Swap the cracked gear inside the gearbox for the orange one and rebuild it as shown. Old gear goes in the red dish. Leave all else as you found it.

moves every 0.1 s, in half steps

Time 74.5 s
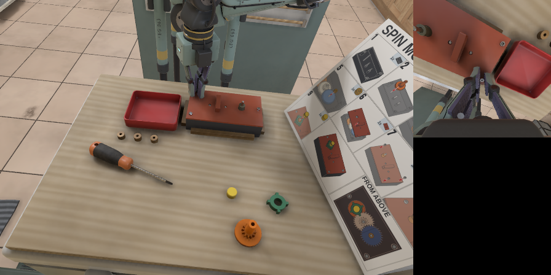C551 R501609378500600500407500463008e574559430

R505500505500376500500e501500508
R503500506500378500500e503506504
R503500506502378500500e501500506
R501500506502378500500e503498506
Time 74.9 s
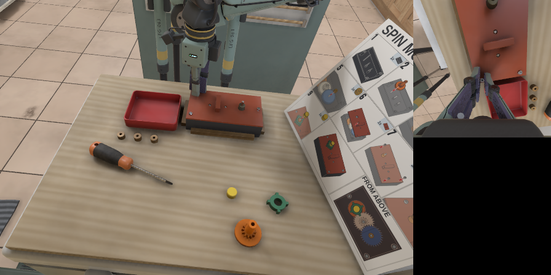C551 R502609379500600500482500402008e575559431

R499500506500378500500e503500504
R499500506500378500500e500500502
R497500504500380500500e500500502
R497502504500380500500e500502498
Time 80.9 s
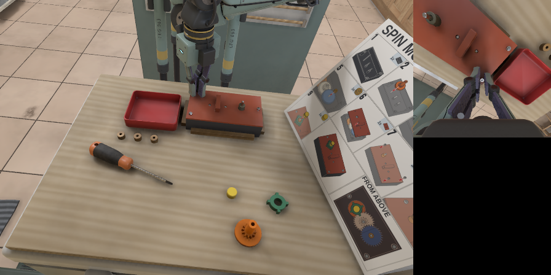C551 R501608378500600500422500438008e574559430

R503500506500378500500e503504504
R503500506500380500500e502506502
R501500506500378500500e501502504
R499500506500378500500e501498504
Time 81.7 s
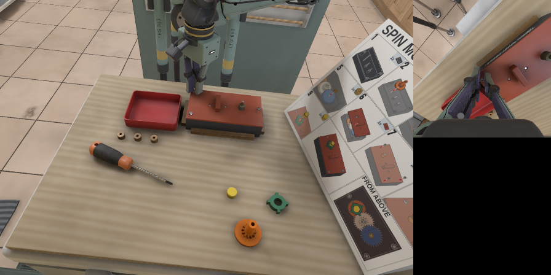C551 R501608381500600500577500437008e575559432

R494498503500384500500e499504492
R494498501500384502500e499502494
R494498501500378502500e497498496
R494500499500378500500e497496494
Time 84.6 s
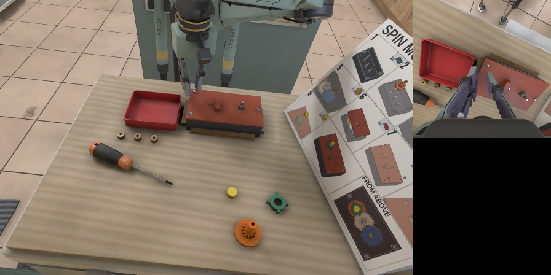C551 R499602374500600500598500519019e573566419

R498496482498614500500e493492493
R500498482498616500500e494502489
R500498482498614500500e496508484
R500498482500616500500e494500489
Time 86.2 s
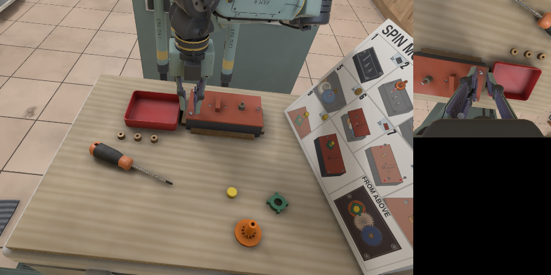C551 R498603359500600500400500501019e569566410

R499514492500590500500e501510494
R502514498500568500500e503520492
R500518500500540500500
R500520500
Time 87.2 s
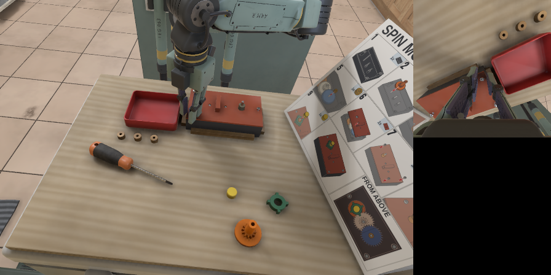C551 R498608358500600500414500551019e569570408

R500502500500500500481
hold
hold
hold
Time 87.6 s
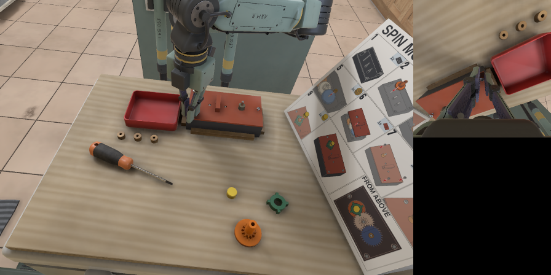C551 R498609358500600500414500551008e569571408

hold
hold
R500500500500492500500
R502500500500450500500
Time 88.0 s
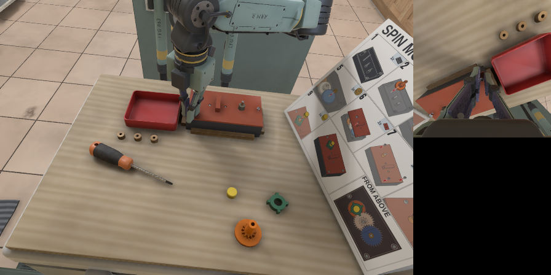C551 R498609358500600500413500549008e569570408

R506500499500404500500
R506500499500384500500e496446533
R506500501500378500500
R506500503500380498500e497470521
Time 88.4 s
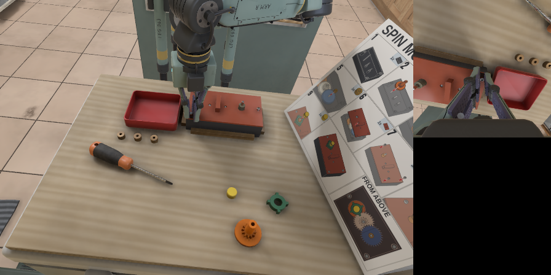C551 R499609358499600500404499473008e569561414

R506500503500378498500e503498506
R504500503500380500500e501496506
R503500506500378500500e503496508
R503500506500378500500e503500506
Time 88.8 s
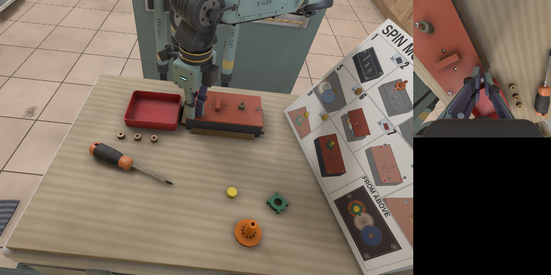C551 R500609359500600500460500409008e569559416

R501500506500376500500e501496506
R499500506500376500500e501498504
R499500506500378500500e501496504
R497500504500376502500e501496504
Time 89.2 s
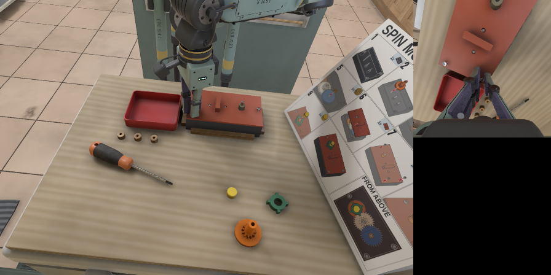C551 R500609360500600500547500412008e569559417

R497500504500376502500e500502500
R494500503500376500500e499504496
R494500501500380500500e498496498
R494500501500380500500e497498496
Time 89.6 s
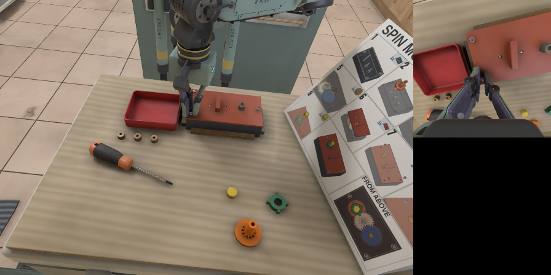C551 R499609361500600500598500481008e569559417

R494500499500376500500e499502494
R494500499500376500500e499508490
R496500497500376500500e497502492
R495500495500374502500e499506492
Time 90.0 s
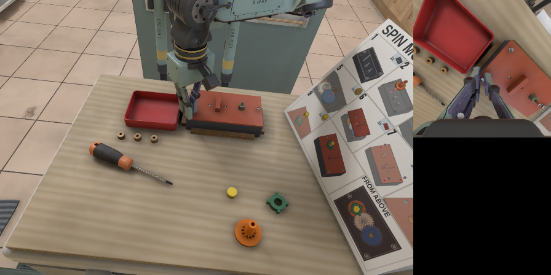C551 R497609361500600500575500566008e568559415

R497500494500380502500e499506492
R499500494500378500500e496494499
R499502494500384500510
R499502496500428500506
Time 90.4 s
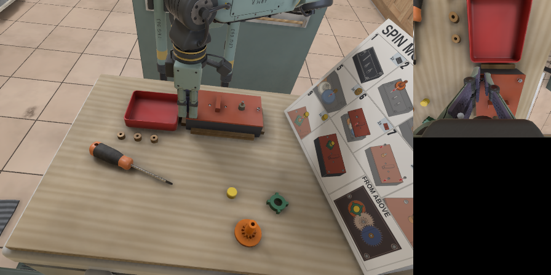C551 R497608359500600500497500600008e567557416

hold
R500500500500496500500
R500500502500508500500
R501500504500550500500
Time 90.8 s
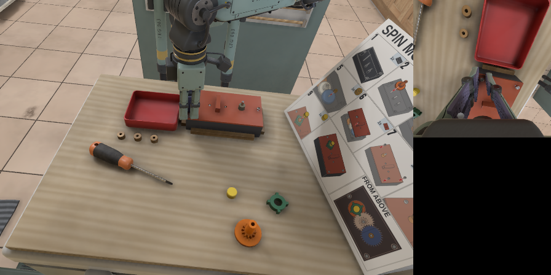C551 R497609359500600500487500599014e567555416

R501500504500596500500e515552476
R501500504500618500500
R503500506500622500500
R505500505500624500500e506536487
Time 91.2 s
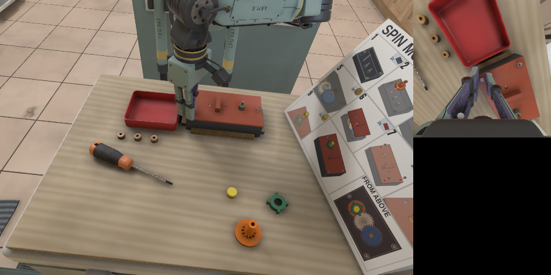C551 R497609360500600500561500580014e570566412

R504500503500622500500e505524493
R506502503500620498500e502504502
R506502501500624500500e503494508
R506500499500622500500e502504502
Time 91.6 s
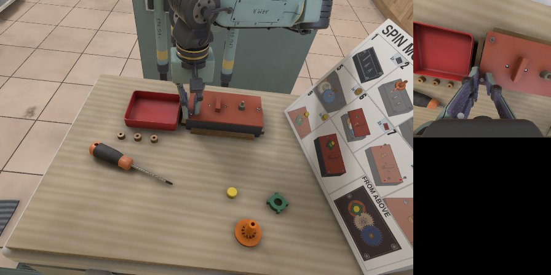C551 R499609361500600500600500502014e570568412

R506500497500622500500e503502504
R506500497500622500500e503498506
R506500497500620500500e502502502
R503500496500620500500e500500500
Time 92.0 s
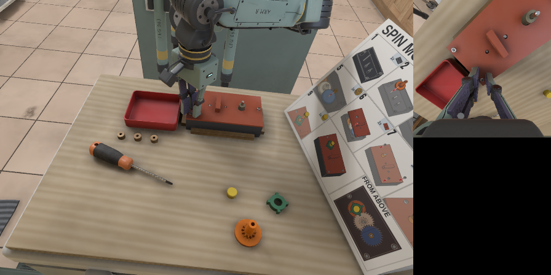C551 R500609361500600500564500423014e571569412

R501500494500622500500e500498500
R501500494500622500500e500498500
R501500492500622500500e498490502
R499500492500622500500e497498496
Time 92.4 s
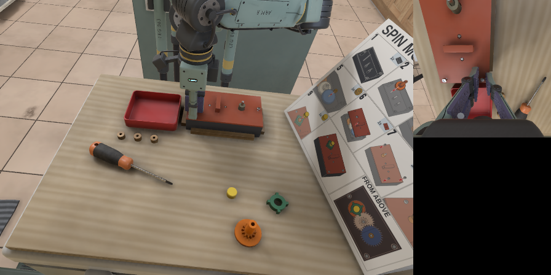C551 R500609359500600500479500402014e570568412

R495500495500622500500e497500494
R496500497500622500500e497502494
R496500497500622500500e497504492
R494500497500622500500e497500494
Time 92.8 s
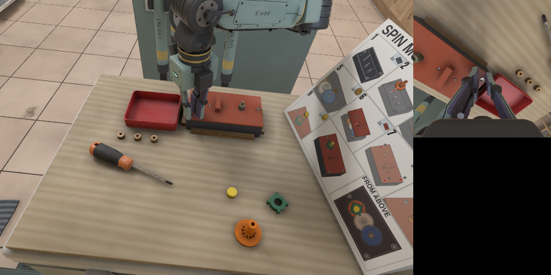C551 R499609358500600500417500445014e570569410

R494500499500624500500e498496498
R494500501500622500500e498494500
R494500501500614500500
R496500501500570500500
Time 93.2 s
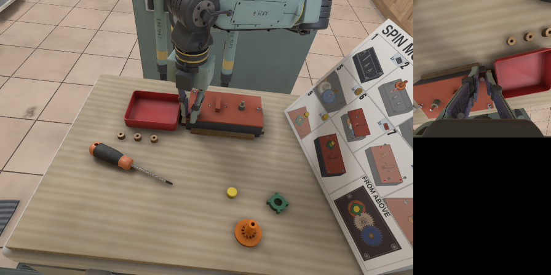C551 R498608358500600500408500539014e569569409

R498502500500528500500
hold
R500500500500500500500
hold
R500500500500500500486
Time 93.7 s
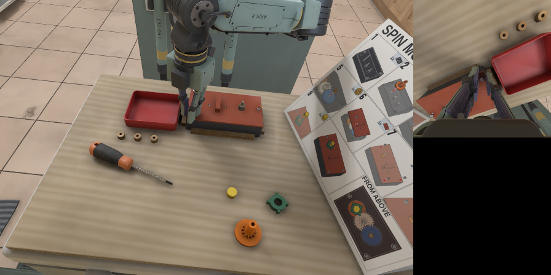C551 R498609358500600500414500551014e569571408

hold
hold
hold
hold
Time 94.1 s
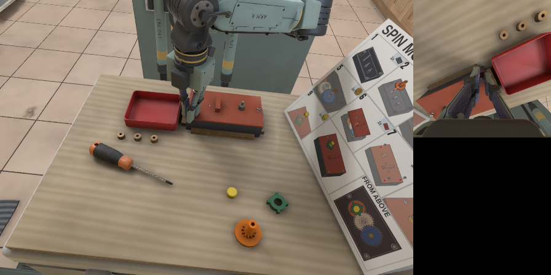C551 R498609358500600500414500551008e569571408

hold
R500500500500492500500
R502500500500450500500e500472516
R506500499500404502500
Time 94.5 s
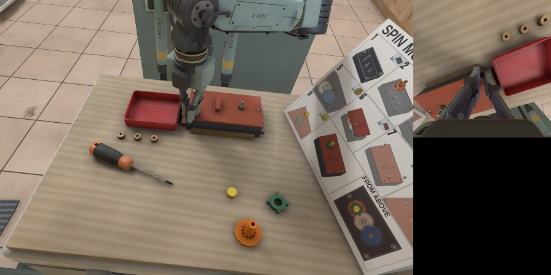C551 R498609358500600500408500538008e569569409

R506500499500382500500
R506500501500376500500
R506500503500376500500e499470522
R506500503500380500500e501494508
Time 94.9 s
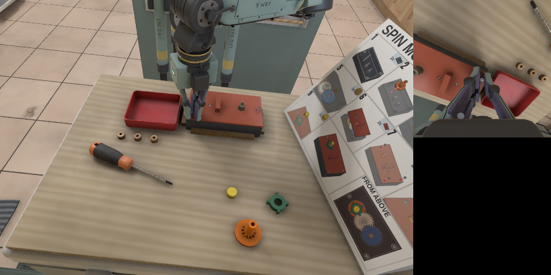C551 R499609358500600499412499453008e569560415

R505500505502378500500e503498506
R505500505502376500500e503500504
R503500506502376500500e503498506
R501500506500376500500e499492508
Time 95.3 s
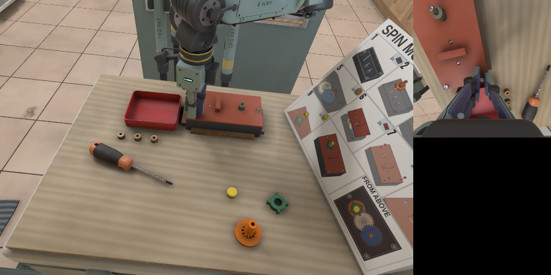C551 R500609359500600500482500402008e569560416

R499500506500376500500e501494508
R499500506500378500500e501496506
R497500506500380500500e501496504
R497500504502380500500e500502498
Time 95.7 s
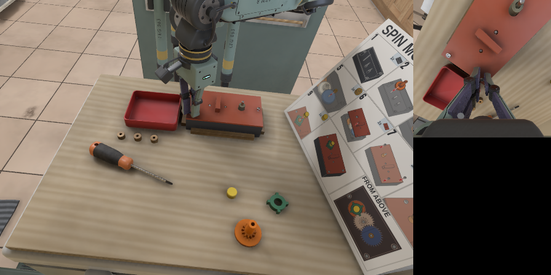C551 R500609360500600500566500425008e569558418

R495500505502378502500e499502496
R494500503500378500500e498496500
R494500501500378500500e497500496
R494500501500376500500e501510492
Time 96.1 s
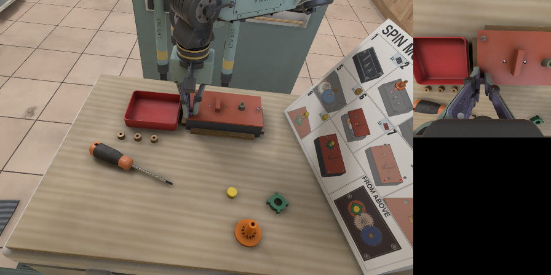C551 R498609361500600500600500505008e569558417

R494500499500378500500e501508490
R496500497500378500500e497498494
R496500497500378500500e497500494
R497500494500378500500e499506492
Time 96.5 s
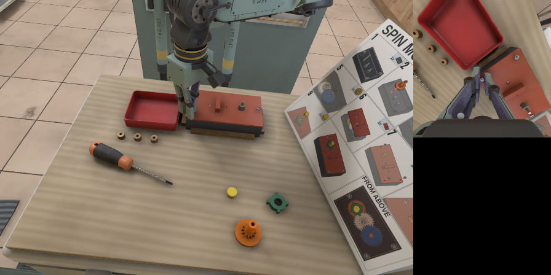C551 R497609361500600500567500574008e568559415

R497500494500378502500e496494499
R499500494500386502510e495484507
R499502496500426500506e497490504
hold
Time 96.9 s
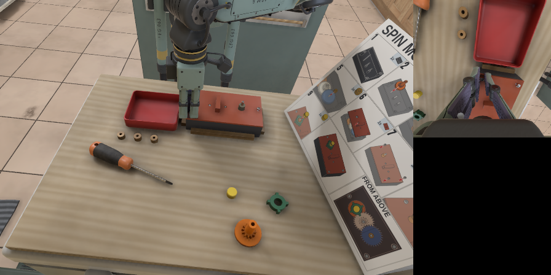C551 R497609359500600500487500599012e567557416

R500500500
R500500500500508500500
R501500504500550500500
R501500506500596500500
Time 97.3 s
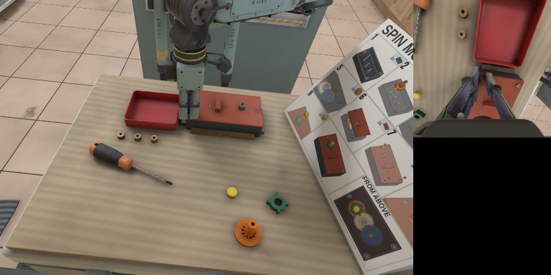C551 R497609360500600500499500600014e568559415

R501500506500620500500
R503500504500622500500
R504500503500622500500e507530489
R504502503500624500500e503498506
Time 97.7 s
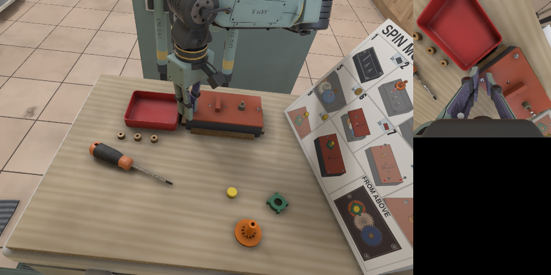C551 R497609361500600500569500572014e570569411

R506500503500622500500e503502504
R506500503500620500500e502506502
R506500499500620500500e502504502
R506500497498622500500e502504502
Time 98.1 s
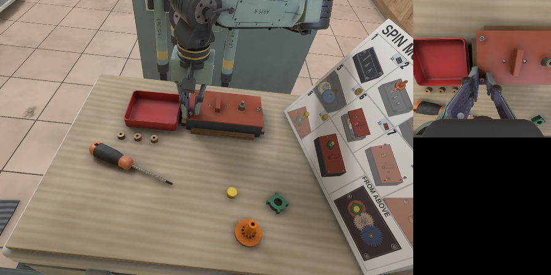C551 R499609361500600500598500480014e571569412

R506500497498624500500e501498504
R505500495500622500500e500498502
R503500496500622500500e500502498
R501500494500624500500e498494500
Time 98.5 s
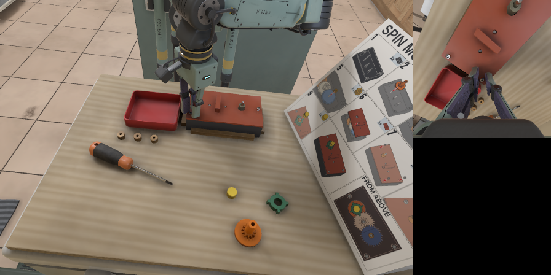C551 R500609360500600500545500411014e571569412

R501500494500622500500e498492502
R501500494500620500500e497500496
R499500494500624500500e497498496
R497500494498622500500e498496498
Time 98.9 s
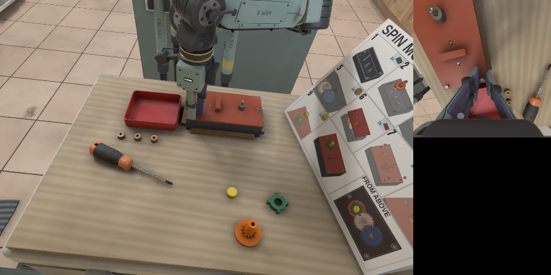C551 R500609359500600500470500405014e570569412

R495500495498626500500e498496498
R494500497500622500500e495496495
R494500497500622500500e497504490
R494500499500622500500e497500494
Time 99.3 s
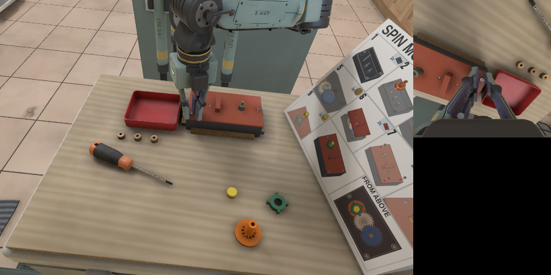C551 R499609358500600500403500476014e570568410

R494500501500622500500e499510492
R494500503500616500500
R496500501500574500500
R500502500500526500500
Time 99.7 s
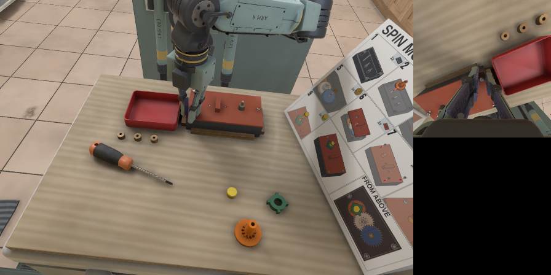C551 R498609358500600500413500549014e569573408

R500500500
hold
R500500500500500500486
hold
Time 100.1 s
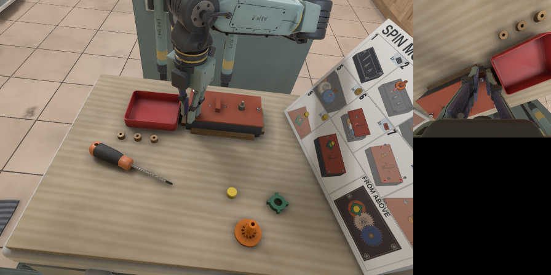C551 R498609358500600500414500551012e569573407

hold
hold
hold
hold
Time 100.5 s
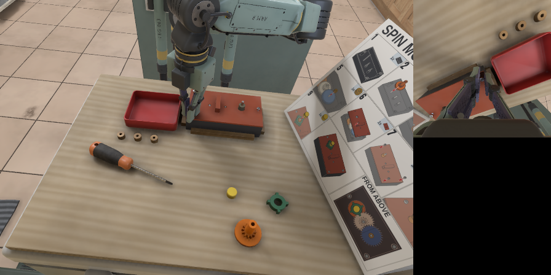C551 R498609358500600500414500551008e569573407

R500500500500492500500
R502500498500450500500e500472514
R504500497500404500500
R506500499500384498500
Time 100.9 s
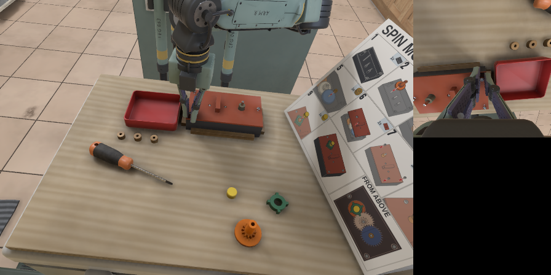C551 R498609358500600500400500506008e569568410

R506500501500380500500
R506500501500378500500e496458527
R506500503500378500500e496474519
R504500503502378500500e501496506
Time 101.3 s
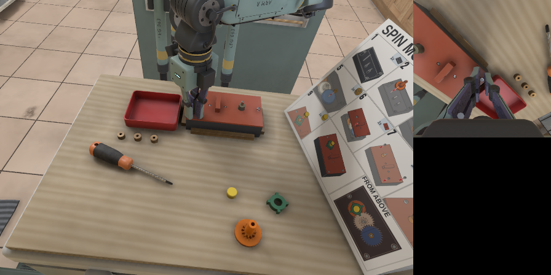C551 R500609358500600500433499426008e569560416

R505500505502378500500e501496506
R503500506500380500500e501496506
R501500506500378500500e502502502
R501500506500376500500e499494506
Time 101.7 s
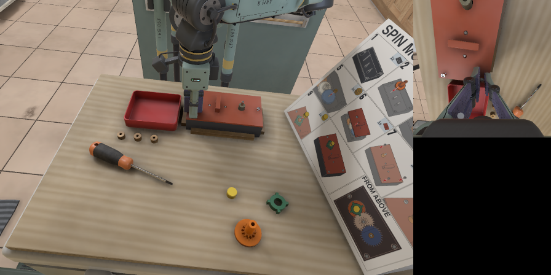C551 R500609360500600500516500401008e569560417

R499500506500378500500e499492506
R497500506502378500500e500500500
R497500504502378500500e500500498
R495500505500376500500e498496500
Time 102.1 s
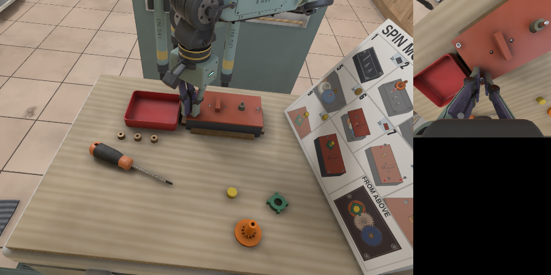C551 R499608361500600500587500451008e569559417

R494502503500378500500e499502496
R494502501500378500500e499502494
R494502501502378500500e499504492
R494502499500378500500e499504494
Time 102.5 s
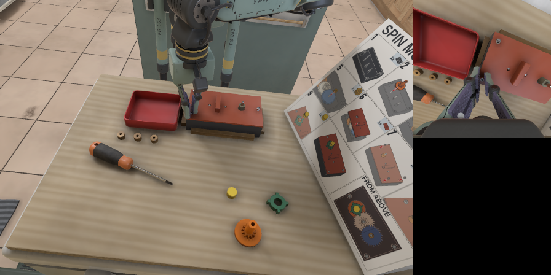C551 R498608361500600500593500538008e569558416

R496502499500376500500e499508492
R496502497500380500500e499506492
R497502496500376502500e498498498
R497502494500378502500e497502494
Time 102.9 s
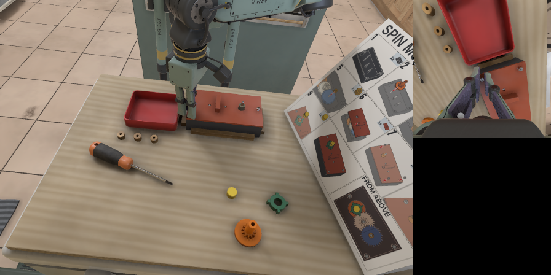C551 R497608360500600500539500592008e568559415

R499502494500386500510e496490501
R499502496502426500506
R500502498500472500500
hold
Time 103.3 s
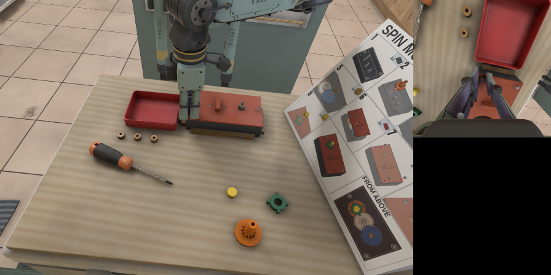C551 R497609359500600500485500599014e567557415

R500500502500510500500
R501500504500552500500
R501500504500596500500
R501500504500618500500e512562472
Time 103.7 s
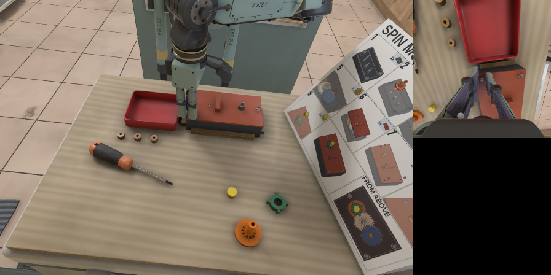C551 R497609360500600500532500595014e569562414

R503500506500620500500e507552477
R505500505500620500500e505526491
R505500505500622500500e502506502
R504500501500620500500e503502504
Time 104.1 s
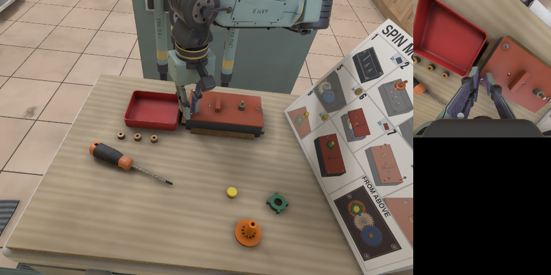C551 R498609361500600500594500535014e570569411

R506500501500622500500e503498506
R506500499500624500500e503500504
R506500499500622500500e502506500
R506502497500624500500e502504502
